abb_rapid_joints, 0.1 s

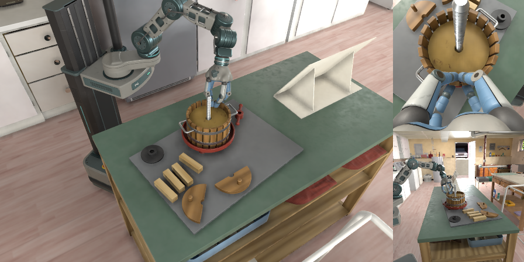R joints -39 42 35 75 50 54 170, 637 -90 994, 6 -45 -89, -78 54 -32, 17, tips 0 -11 158, 10 0 158, 0 25 158, -24 0 158. Torso joints 578. Base. Camera 1019 -1002 1832, -32 62 -71, 89 45 -1
MoveAbsJ [-39.4,42.1,35.1,75.1,49.5,54.1,170.2], vmax, fine, tool0;
g_MoveTo 17.4;
Set_thumb [0.0,-11.1,157.6];
Set_index [10.3,0.0,157.8];
Set_middle [0.0,25.3,158.3];
Set_ring [-24.0,0.0,157.8];
Set_torso [578.2];
Set_base [0.0,0.0,0.0];

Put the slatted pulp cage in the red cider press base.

MoveAbsJ [-40.4,42.2,35.1,76.0,50.6,52.1,170.6], vmax, fine, tool0;
g_MoveTo 20.7;
Set_thumb [0.0,-14.1,157.6];
Set_index [13.3,0.0,157.8];
Set_middle [0.0,28.3,158.3];
Set_ring [-27.0,0.0,157.8];
